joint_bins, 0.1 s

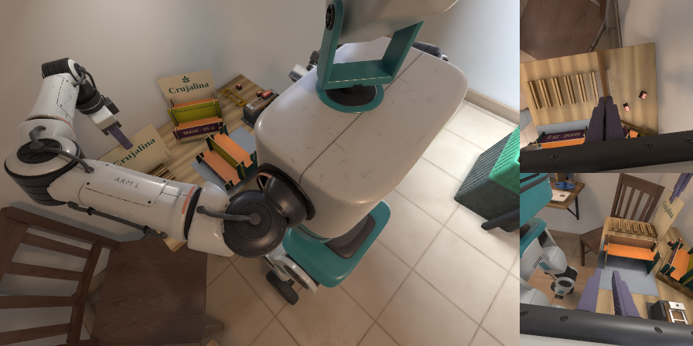R joints -8 61 -4 126 -73 67 -63, 315 -152 157, 2 82 -57, 100 -3 0, 22. L joints 102 33 -111 60 -74 82 -67, 596 291 186, 0 0 -100, 100 -2 0, 2. Torso joints 367. Base. Camera -41 295 772, 37 -32 -87, -72 -70 -4

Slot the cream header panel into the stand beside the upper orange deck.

128 128 128 128 128 128 128 44 132 128 130 128 129 133 127 0 128 128 128 128
